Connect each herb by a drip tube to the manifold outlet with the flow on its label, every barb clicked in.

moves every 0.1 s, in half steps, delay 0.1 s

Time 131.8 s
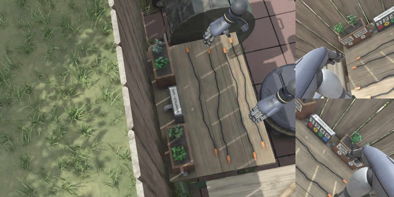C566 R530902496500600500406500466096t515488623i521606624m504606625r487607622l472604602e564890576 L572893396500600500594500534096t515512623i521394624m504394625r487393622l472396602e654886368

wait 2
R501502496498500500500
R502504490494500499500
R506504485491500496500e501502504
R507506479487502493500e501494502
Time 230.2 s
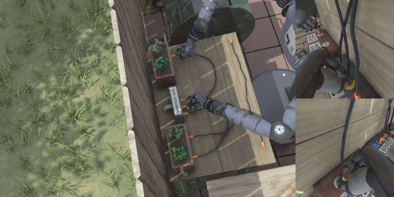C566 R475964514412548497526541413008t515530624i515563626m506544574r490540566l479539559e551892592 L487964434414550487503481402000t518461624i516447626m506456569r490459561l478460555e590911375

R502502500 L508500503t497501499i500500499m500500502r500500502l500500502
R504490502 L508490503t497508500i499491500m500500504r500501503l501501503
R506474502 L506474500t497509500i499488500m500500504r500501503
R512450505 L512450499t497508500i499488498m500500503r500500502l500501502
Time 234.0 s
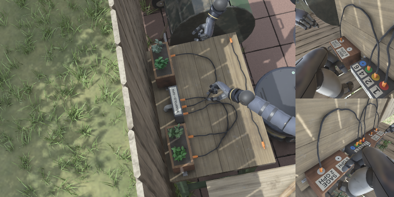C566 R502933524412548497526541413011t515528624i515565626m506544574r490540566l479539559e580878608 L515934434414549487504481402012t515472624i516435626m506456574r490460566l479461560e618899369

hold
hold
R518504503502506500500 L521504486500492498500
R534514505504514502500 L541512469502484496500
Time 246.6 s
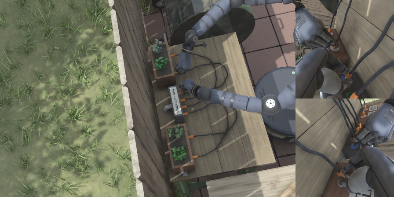C566 R475963486441580490516500401000t515536625i516556626m507545562r490543556l478542551e557912562 L480963454440580493512500401000t516463624i516443626m507455562r489457556l478458551e584915411

R482502503t502527489i505473487 L481502492500498500500t501474489i505527488
R482504503t502530487i505470485 L485504493t501472487i506529486
R482506505 L485506491
R482508503t501529487 L485508493
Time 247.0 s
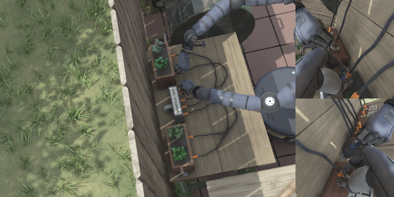C566 R474963486442581490516500401000t516536625i516556626m507545562r490543556l478542551e557912561 L480963454440580493512500401000t517463624i516443626m507455562r489457556l478458551e583915413

R484508503 L486508495t500473488i506530485
R488506501 L490506495
R492504501 L494504496
R492502501
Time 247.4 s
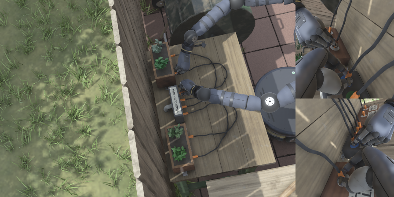C566 R475963486441580490516500401000t515536625i516556626m507545562r490543556l478542551e557912562 L480963454440580493512500401000t517463624i516443626m507455562r489457556l478458551e583915412

hold
L492502497
Lt499473488
Rt500522491i504477490 L492502497500500500500t499479492i504523490
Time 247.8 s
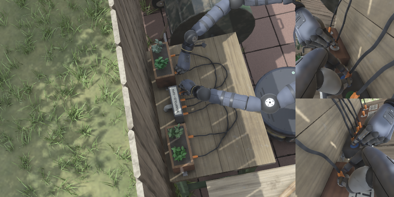C566 R475963486441580490516500401000t515536625i516556626m507545562r490543556l478542551e557912562 L480963454440580492512500401000t516463624i516443626m507455562r489457556l478458551e583915412

R496502502t500508498i501492498 L496502498t499493498i501508498
R500502502t500499500i500501500 L502502498t500501500i499499500
R502502502t500498500i499502500 Lt500502500i499498500
Rt500497499i499503499 Lt501503499i500497499
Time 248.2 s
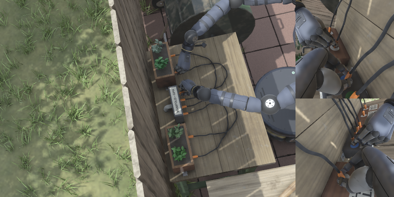C566 R475963486441580491515500401002t515535625i516558627m507545562r490543556l478542551e557912563 L480963454440580492512500401002t516465624i516441627m507455562r489457556l478458551e584915410

R500500502500500502500t500496499i499503499 L502500500500500502500t501503499i500496499
R502502500500500504500t500495500i499506499m500499505r500498504l501498504 L504500500500500504500t500505500i500495499m500501505r500502504l500502504
R510504501499500510500t500498500i499504499m500499504r500499503l500499503 L508502501499498510500t499503501i499497500m500501504r500501503l500501503
R516504503497500518500i500502500m500499508r500498507l501498506 L514504501497498518500t499501501m500501508r500502507l501502506e521502460
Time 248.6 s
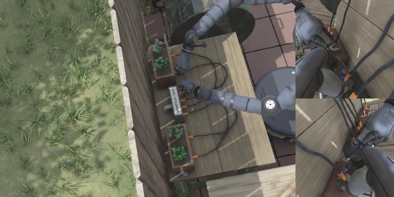C566 R475964486439579490515500401008t515530624i515563625m507544565r490541558l478540553e558912564 L480963454438578492513500401008t516469624i516437625m507456565r490458558l478460553e584916409

R520506504496500526500m500500504r500499504l500499503 L522506504496496526500i500501500m500500505r500501504l501500503
R524506504496498530500i500499500m500501504l500500503e510494545 L526506506496496530500r500500504l500500503
R524508504496498528500m500500502r500500502l500500502 L526508506496498528500m500500502r500500502l500500502
R520506504496500526500m499500502r500500502 L522506504498498524500m500500502r500500502
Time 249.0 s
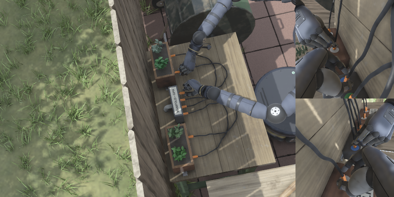C566 R479965487425565488516500401008t515531624i515563625m507544571r490540563l478540557e560912573 L484964454425565488515499401008t516469625i515437626m507456571r490459563l478460557e590916399

R512504499497498516500m499500502r500500502l501500502 L514504503499500514500m499500502r500500502
R506502498m500500502r500500502 L504502502500500506500m499500502r500500502l501500501
Rm500500502l501500501 Lr500501501
hold
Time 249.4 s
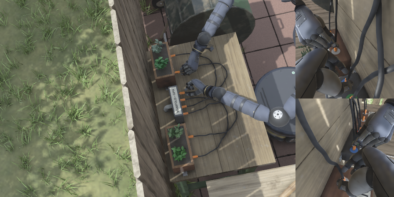C566 R481965487419558486517500401008t515531624i515563625m506544574r490540565l479539559e561912577 L486965455419557487516500401008t516469625i516437626m506456573r490459566l479461559e593917395

Rt500502500i500497500 L500500500t499496500i500503500m500500501
R500498500t500504500i500495500 L500502500t499494500i500505500
R500498498 L500504502t499494500i500505500
R500498498t500504500i501495500 Lt500494500i500506500
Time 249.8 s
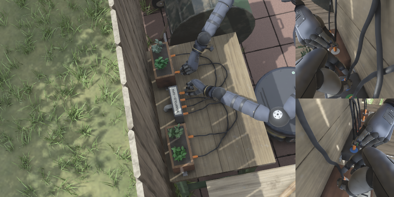C566 R481965487419558486517500401004t515533624i516560625m506544574r490540566l479539560e561912577 L486965455419557487516500401002t515465625i516440626m506457574r490460566l479460559e593918396

Rt500503500i501495500 Lt501494499i501505500
Rt500503500i501495500 Lt501493499i501506500
Rt500504500i500495500 Lt500492499i501506499
R496498502i500494499 L498496500498502500500t500497499i501507498
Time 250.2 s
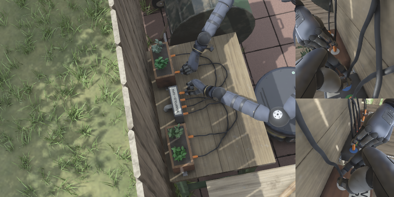C566 R481965487419558486517500401000t515536625i516555626m506544574r490540566l479539560e561911577 L487965455419557487516500401000t515463626i516445627m506456574r490460566l479460559e593918396

R492498501502498502500t500506500i501493499 L492494499496502500500t501494498i501506498
R486498499507496507500i501497499e497494492 L486494499494504503500t501486495i502514495m500500498r500500499l500500499
R480498498509494509500t501509497i502490497m500500499e495500488 L482498495490508505500t502479492i503520492m500500497r500500497l500500497e489480509
R474500500511492509500t501517494i503482493m500500497r500500497l500500497e497504486 L479500492486508505500t502475490i504523490m500500497
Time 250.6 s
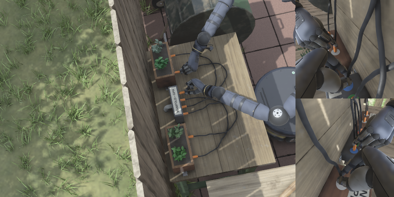C566 R481964487418556486519504402000t516537626i517553626m506544574r490540566l479539560e560911576 L486964455418556487513496401000t515462625i517446626m506456573r490460565l479460558e592916396

R470502500511490511500t501524490i504476489e497506486 L473502490486508505500m500500497r500500497
R466504499509492511500t501524491m500500497r500500497 L471506490488508505500t501479492i501519492m500500497r500500497l501499498
R464502499509494509500m500500497r500500497l501501498 L469504489490506505500t501484495i501514495m500500497l501499498
R464502499507496507500t501522492i504477490m500500497l501501498 L467504489490506505500t501489497i501509497m500500497r500499498l500499498
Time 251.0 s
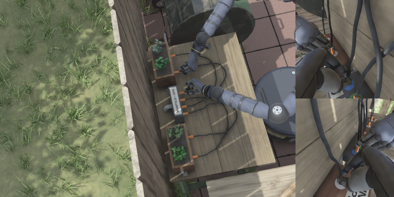C566 R479964487416552485526514404000t516537625i516553626m506544570r490540562l479540556e560912573 L485964455415552487506486401000t515462625i517447626m506456569r490460561l479460555e590914399

R466504501505496506500m500500497r500500497l501501498 L467504489
R466504501500500502500t500517494i503482493m500500497r500500497l500500498 L467502489500498502500m501500500r500499500l500500501
R466504501492506497500t499510497i501487496m500500497r500501498l500500498 L467504491506494500500t501488496i501511496
R472504500487512491500i501488496m500500499r500502500 L471504492516488497500t500487496i501512496m500500501
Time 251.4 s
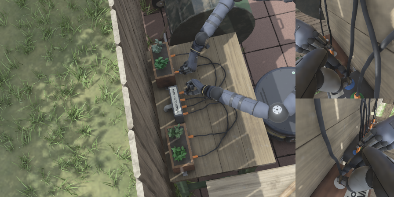C566 R478964487416552484527515405000t517538625i516554626m506544567r490540559l479540554e560913573 L484964454415551487505484401000t516461625i517446626m506456567r490459560l478459555e590915399

R476502500481516488500t499509497m500500501r500501501l500500501 L475502492523484494500t501486496i502514495l501500500
R476504500485514491500m500500503r499500502l500500502 L476502494516488495500t501485495m500500499r500499499l501500499
R476504500t499510497i502487496 Li502515494
Rt499509497i502488496r500500501 L477504492t499490497i499510497
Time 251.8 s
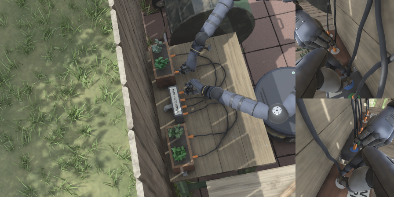C566 R479964487419556486520503402000t517538625i516554626m506544568r490541560l478540555e560912574 L484964455418556487512496401000t516461625i519446626m506456567r490458560l479459554e590915398

Rt499510497i502487496 Lt499490497m500500501
Rt499512496i502487495 Lr500501501l500501501
R484504503t499511497i502488496 L475504490494502503500
R500502502t499504498i501495498m500500502r500500502l500500501e503494512 L473502486481510508500
